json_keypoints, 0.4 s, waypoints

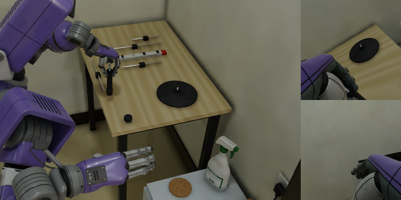R 244 -421 366, 72 42 -55, 67 -63 40, 96, tips 15 -12 123, 21 106 124, 4 106 125, -13 107 122. L 510 139 147, 1 -1 -100, -100 8 -1, 13, tips 15 -32 124, 24 -59 126, 6 -61 125, -10 -40 60. Base. Camera -41 -887 997, 45 61 -65, 83 -56 5
{"right": {"points": [157.1, -471.0, 431.8, 204.9, -384.2, 342.6, 282.5, -457.1, 388.6], "thumb": [14.9, -12.0, 123.1], "index": [21.1, 105.6, 124.2], "middle": [3.9, 106.3, 125.3], "ring": [-12.5, 106.7, 121.6]}, "left": {"points": [509.8, 140.3, 267.4, 494.2, 140.6, 147.4, 526.8, 138.1, 147.6], "thumb": [15.1, -32.3, 124.0], "index": [24.0, -59.2, 125.6], "middle": [5.6, -60.8, 125.1], "ring": [-9.8, -40.0, 59.8]}, "base": [0.0, 0.0, 0.000]}

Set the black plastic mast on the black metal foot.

{"right": {"points": [157.2, -470.3, 432.4, 205.0, -383.5, 343.2, 282.5, -456.6, 389.2]}, "left": {"points": [510.6, 139.1, 273.5, 500.4, 140.2, 153.5, 520.5, 138.5, 153.4], "thumb": [18.1, -59.3, 113.8], "index": [21.2, -45.0, 120.4], "middle": [5.5, -46.8, 119.1], "ring": [-9.8, -41.0, 56.8]}, "base": [0.1, 0.0, 0.000]}
